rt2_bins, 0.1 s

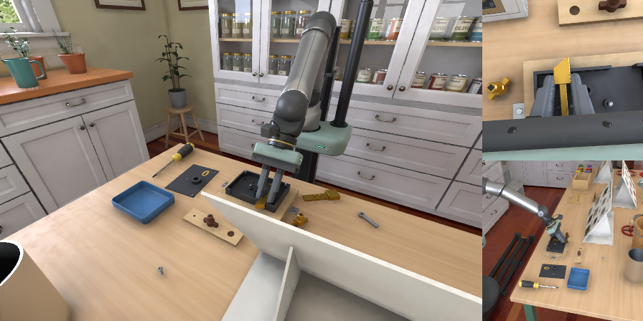R 744 117 42, 56 0 -83, 0 -100 0, 19. Base. Camera 1128 287 397, -73 -45 -52, -52 85 -1

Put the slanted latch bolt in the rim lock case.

0 128 128 128 128 128 128 187 128 128 128
